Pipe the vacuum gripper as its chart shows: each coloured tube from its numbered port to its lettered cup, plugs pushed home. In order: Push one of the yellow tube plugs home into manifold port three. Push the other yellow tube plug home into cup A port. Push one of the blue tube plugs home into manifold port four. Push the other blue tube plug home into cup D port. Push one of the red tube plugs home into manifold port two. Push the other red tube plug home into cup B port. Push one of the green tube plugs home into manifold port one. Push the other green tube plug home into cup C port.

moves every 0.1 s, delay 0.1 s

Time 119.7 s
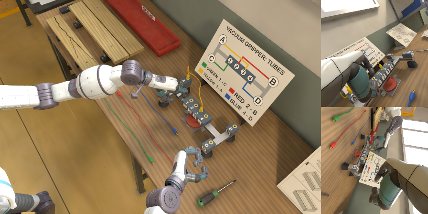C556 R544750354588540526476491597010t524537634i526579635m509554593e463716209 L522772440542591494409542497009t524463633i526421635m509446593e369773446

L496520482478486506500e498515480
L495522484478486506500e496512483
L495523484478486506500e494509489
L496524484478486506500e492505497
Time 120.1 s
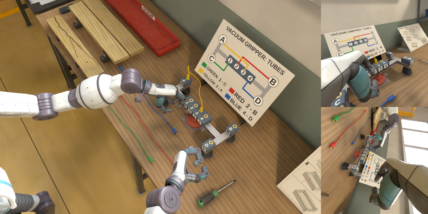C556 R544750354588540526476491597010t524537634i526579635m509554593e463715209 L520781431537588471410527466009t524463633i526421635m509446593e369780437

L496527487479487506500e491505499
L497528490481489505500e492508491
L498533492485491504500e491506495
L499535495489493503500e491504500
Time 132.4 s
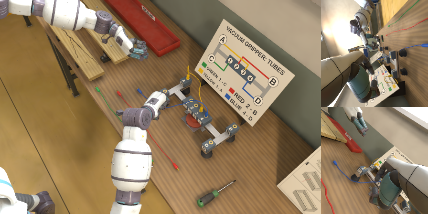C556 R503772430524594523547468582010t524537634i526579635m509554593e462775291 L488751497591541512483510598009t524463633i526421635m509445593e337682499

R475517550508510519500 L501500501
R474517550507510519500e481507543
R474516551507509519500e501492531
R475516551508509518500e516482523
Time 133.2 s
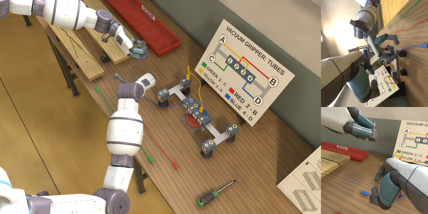C556 R480787474478588543581491558010t524537634i526579635m509554593e454776324 L489751497590541511483510598009t524463633i526421635m509445593e338682499

R501535501504504508500
R508531491503503504500
R507524490502502503500
R504514494
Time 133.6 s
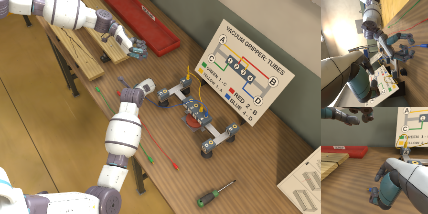C556 R479800478469581550585500552010t524537634i526579635m509554593e447781326 L488751498590541511483510598009t524463633i526421635m509445593e337682499

hold
hold
hold
R498503503
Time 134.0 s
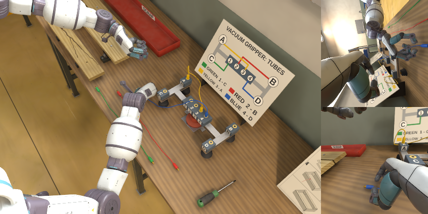C556 R480803476468580551586501552010t524537634i526579635m509554593e446782324 L489751498590541511483510598009t524463633i526421635m509445593e337682499

R496505507
R495506509
R495507508
R496509505500499500500
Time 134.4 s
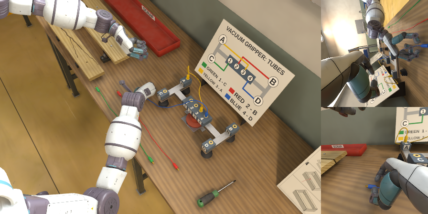C556 R478805479468580551586501552010t524537634i526579635m509554593e444782326 L489751497590541511483510598009t524463633i526421635m509445593e338682499

R498510502e500500500
R499510501e500500499
R500509500e499501499
R500508500e498501499
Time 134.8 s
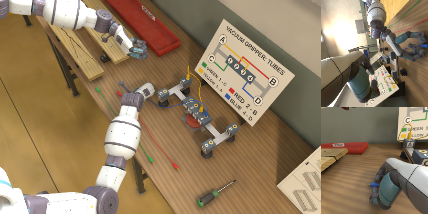C556 R477808480468580551585501552009t524537633i526579635m509554593e444782327 L489751497590541511483510598009t524463633i526421635m509445593e337682499

Rt499503500i500498500e499502499
Rt499506500i500495500
hold
Rt499504501
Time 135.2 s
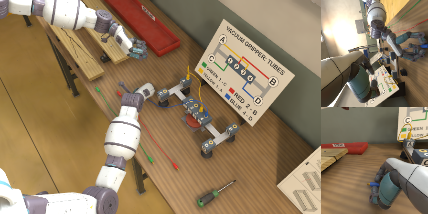C556 R477808480468580551585501552007t525539633i526578635m509554593e444782327 L488751497590541511483510598009t524463633i526421635m509445593e338682499

Ri500496501
hold
Rt498498501i500496501
Rt498500499i500498499
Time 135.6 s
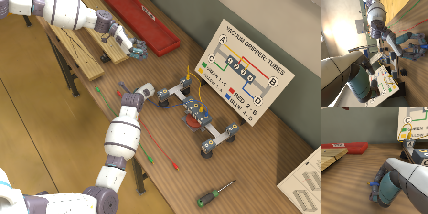C556 R477808480468580551585501552001t526543633i527574635m509554593e444782327 L488751497590541511483510598009t524463633i526421635m509445593e338682499

Rt499503498i501496498m500500497
Rt499506498i501495498m500499496
hold
Rm500500496
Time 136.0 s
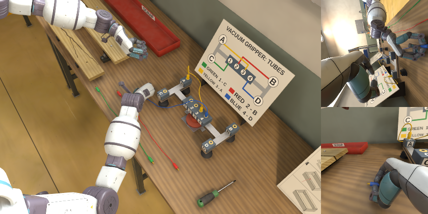C556 R477809480468580551585501552000t526543632i527572634m509554590e444782327 L488751497590541511483510598009t524463633i526421635m509445593e338682499

Rm500500496
hold
Rm500500496
R500505500t499507498i501494498m500500496
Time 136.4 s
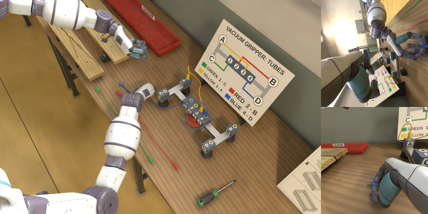C556 R477809480468580551585501552000t526543632i527572634m509554586e444782327 L488751497590541511483510598009t524463633i526421635m509445593e337682499

R500497500499500499500t500512495i502489495
R500488499498499497500t500515493i502487493m500501497
R497475491497498494500t501514494i502487494
R493467479495497492500t501510496i502491496m500501497
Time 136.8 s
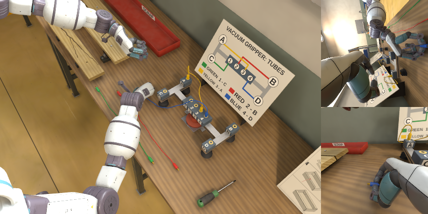C556 R477807480469581549585500553000t525544633i527571635m509554582e445782327 L489751498590541511483510598009t524463633i526421635m509445593e337682499

R488470462493496489500t500507497i501493497m500501498e515498472
R484476450492494487500t501509496i502491496e516499461
R482480444492494487500t501511495i502490495e515499457
R482480444492494487500t501512494i502489494
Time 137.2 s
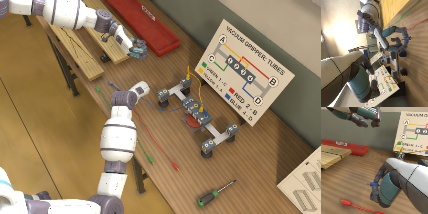C556 R473795465481589541581491558000t525544633i527571635m509555579e450781316 L488750498590541511484510598009t524463633i526421635m509445593e337682499

R482481444491494487500t502514493i502487493
R481481444490494488500t502515492i502486492
R481480444490494488500e517489464
R482481443490494487500t502516492i503485492e517487464
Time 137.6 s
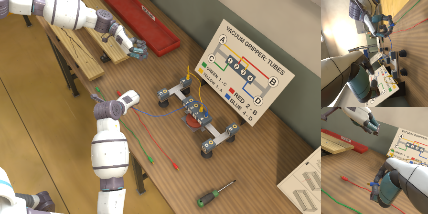C556 R466786441497596529574483565000t525544633i527571635m509556579e455780299 L489751498590541511484510598009t524463633i526421635m509445593e337682499

R483481443490494487500e516487465
R486481445490494487500e516485467
R502481451489493484500e521478469
R521482459488493483500e525471471
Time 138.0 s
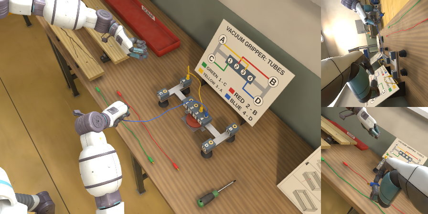C556 R460778416515597518564477573000t525544633i527571635m509556579e461775283 L489751497590541511484510598009t524463633i526421635m509445593e338682499

R539487470489493484500e526467473
R550491479490494486500e524467474
R556494486490495486500e521469479
R558493491491494486500e519471482
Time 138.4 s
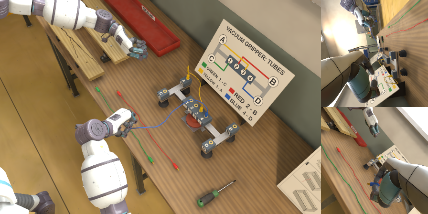C556 R475772402537593506550475583000t525544633i527571635m509556579e472762270 L488751497590541511483510598009t524463633i526421635m509445593e337682499

R559494493492494487500e516473483
R559494493492495487500e514474484
R560493493492495486500
R560495492492494486500
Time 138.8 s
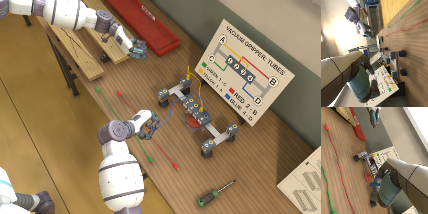C556 R501768398555584498538477589000t525544633i527571635m509556579e479750263 L489751498590541511483510598009t524463633i526421635m509445593e337682499

R559496492493494487500
R559495492493494486500
R559495492493494486500e508480490
R559496492492494486500
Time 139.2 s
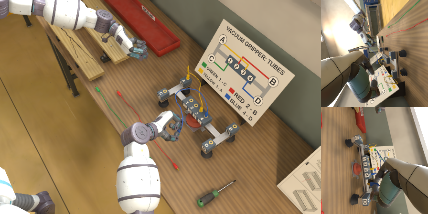C556 R527765395571570494527481595000t525544633i527571635m509556579e482741258 L489751497590541511483510598009t524463633i526421635m509445593e337682499

R560495492492494486500
R557497493493494487500
R541508495495496490500
R523519497497497494500
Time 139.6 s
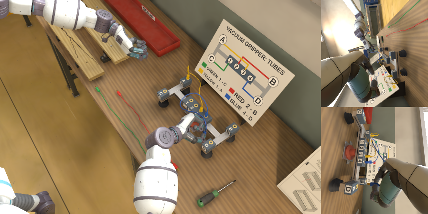C556 R553762391584554493516488598000t525544633i527571635m509556579e485735256 L489751498590541511483510598009t524463633i526421635m509445593e337682499

R508522499499498497500
R502516500t501515493i502486493
R499509500t501511495i502490495m500501499
Rt500508497i501493497
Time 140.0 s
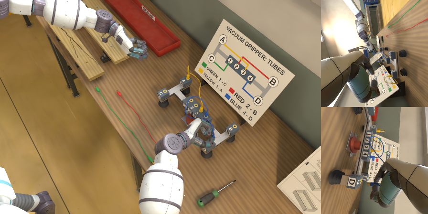C556 R560769390587549494513490599000t525544633i527571635m509556579e484737256 L489751497590541511483510598009t524463633i526421635m509445593e337682499

Ri502492496
hold
Rt501508496
R500501500
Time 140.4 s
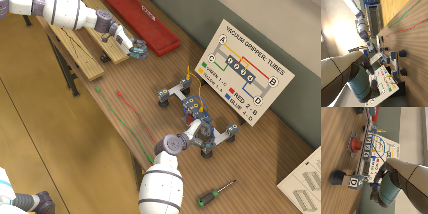C556 R559770390587549494513490599000t524544634i528571636m509557578e484738256 L489751498590541511483510598009t524463633i526421635m509445593e337682499

R500504501501500503500e502496501
R500507502502500507500
R501507502503500509500t501509496m500499501
R500509501502500509500t501508496
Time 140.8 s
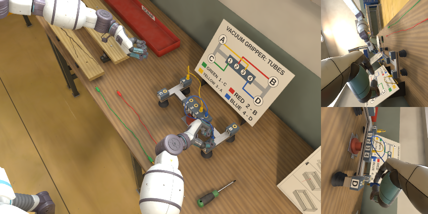C556 R559772391585553494513489599000t524544634i528571636m509557578e484736257 L489750498590541511483510598009t524463633i526421635m509445593e337682499

R500507501501500505500
R500505500
R500505500
R500504500
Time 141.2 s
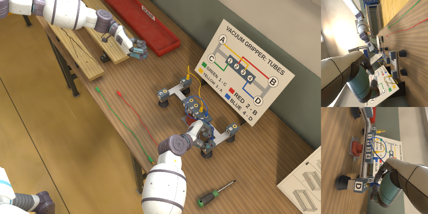C556 R559775391580559496514488598000t524544634i528571636m509556579e485736257 L489751498590541511483510598009t524463633i526421635m509445593e337682499

R500504500
Rt501509496
Rt501510495i501490495
Rt502512494i502488494
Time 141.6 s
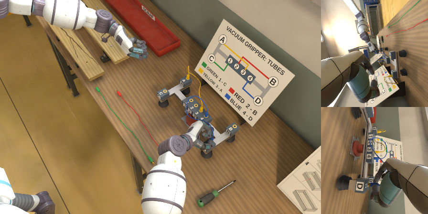C556 R559776391581559496514488598000t524544633i528571636m509556579e484737257 L488751498590541511483510598009t524463633i526421635m509445593e337682499

Rt502514493i502486493
R500505500t503516492i503485492
R500509499i503484491
R500512499
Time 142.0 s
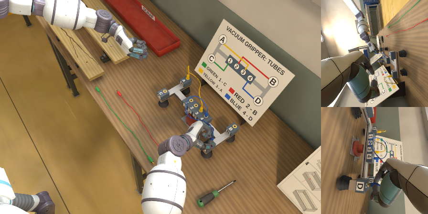C556 R559776391581559496514488598000t523544633i528571636m509556579e484737257 L488751497590541511483510598009t524463633i526421635m509445593e338682499

R500513499t503516491
R500514499
R501513499
R501511499
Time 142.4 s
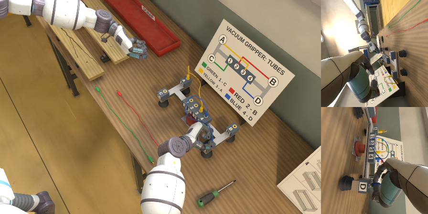C556 R559779391581559496514488598000t520546632i530572637m509556579e484738257 L488751497590541511483510598009t524463633i526421635m509445593e338682499

hold
hold
R501504499t506515493
R501501500t506510495i500487492m500499503
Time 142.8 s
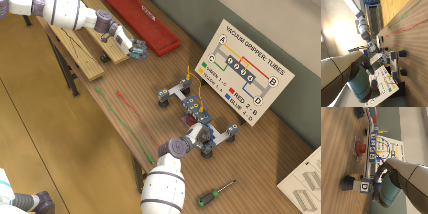C556 R559780391581559496514488598000t520546632i530572637m509556579e483739257 L488751497590541511483510598009t524463633i526421635m509445593e338682499

R501499500t504501499i498496496m500500507
R502496500t504495500i497504498m500497510
R503491499t504494501i498506499m500499510
R503488499t503495501i498506500m500500507
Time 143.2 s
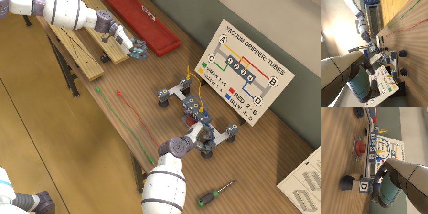C556 R560779391580559496514488598000t523543632i528573635m509553587e484738257 L489751498590541511483510598009t524463633i526421635m509445593e337682499

R501492499t501497501i498505501m500502505
Rt500499500i499501500m500501503
R500501500t499500500i500499500m500501503
Rt499504500m500500501
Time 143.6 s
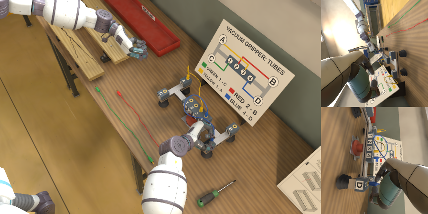C556 R560776391581559496514488598007t525539633i526578635m509554593e484737257 L489751497590541511483510598009t524463633i526421635m509445593e337682499

Rt500506500i501495500
Rt500505500i501495500m500500499
Rt500503500i500498500
Rt500498500
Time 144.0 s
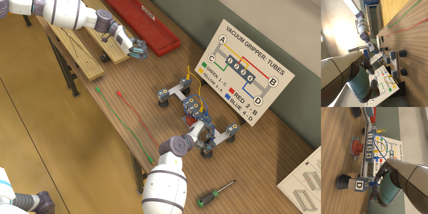C556 R560776391581559496514488598000t524544633i527575636m509554593e484737257 L489750498590541511483510598009t524463633i526421635m509445593e337682499

Rt501504497i501494497m500500498
Rt501510494i502488494m500499496
Rt502515493i503484492
Rm500500496
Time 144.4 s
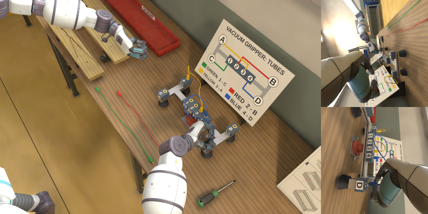C556 R560776391580559496514488598000t524545632i527573635m509554590e484737257 L489751498590541511483510598009t524463633i526421635m509445593e337682499

Rm500500496
Rt502514493i503486493m500500496
Rm500500496
Rt502515493m500500496
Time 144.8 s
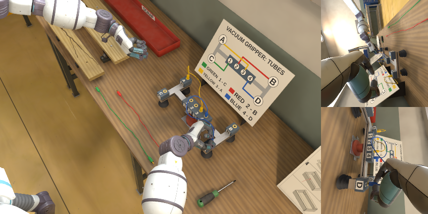C556 R560776391580559496514488598000t524545633i528572634m509554585e484737257 L489751497590541511483510598009t524463633i526421635m509445593e337682499

hold
Ri501486493m500500496
hold
R500504500
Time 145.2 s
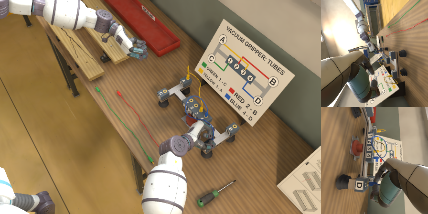C556 R560776391580559496514488598000t524545633i527572634m509554581e484737257 L489751498590541511483510598009t524463633i526421635m509445593e337682499

R500507500i503485493m500502499
R500509500
R500512499
R501513499
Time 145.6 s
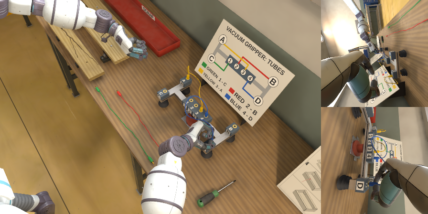C556 R560776391581559496514488598000t522545633i528572635m509556579e484737257 L488750497590541511483510598009t524463633i526421635m509445593e338682499

R502513499
R502509499500500500500
hold
hold
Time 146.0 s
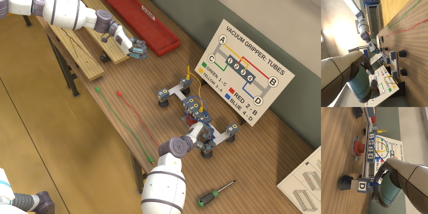C556 R560778391580559496514487598000t521545632i528572635m509556579e484738257 L488751497590541511483510598009t524463633i526421635m509445593e338682499

R501506499t505513494i502486493
R501504499t504505497i500494496m500499505
R501502499t503496500i499503499m500500507
R500500499t503492501i499507500m500498511
R496496499t503491502i499507501m500499510e501495498
